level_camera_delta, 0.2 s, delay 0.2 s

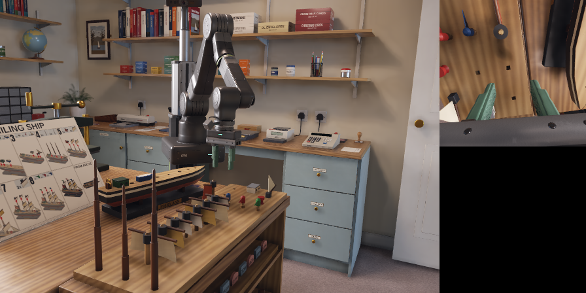R 18 282 1205, -1 100 0, -85 0 52, 50. Base. Camera 403, 0 18 98, 100 -3 0

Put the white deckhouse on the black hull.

R583522531500495500500
